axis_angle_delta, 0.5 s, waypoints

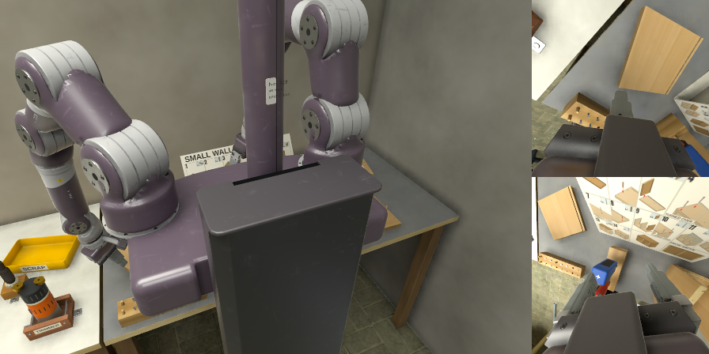R 404 -100 1078, 11 23 -97, 48 -87 -15, 90. L 337 312 904, 15 -23 -96, 60 -75 27, 0. Base. Camera -436 146 1659, 77 -29 -57, -37 -93 -2

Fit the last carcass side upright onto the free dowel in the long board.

right position: 3.0 10.9 -0.8
left position: -0.2 0.0 0.1; rotation: 0.34 0.16 0.93 0.5; gripper: 0.0
base: 0.0 0.0 0.0
